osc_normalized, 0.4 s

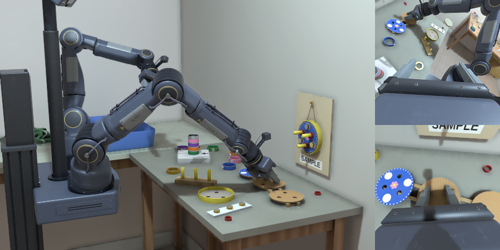R 670 -325 29, 67 19 -72, 28 -96 0, 40. L 371 37 289, 2 -80 -60, -86 -33 40, 110. Base. Camera -172 -1765 579, 34 92 -21, 94 -35 -1

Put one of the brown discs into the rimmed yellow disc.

[0.000, 0.000, 0.000, 0.000, 0.000, 0.000, 0.40, 0.000, 0.000, 0.000, 0.000, 0.000, 0.000, -1.00, 0.000, 0.000, 0.000]
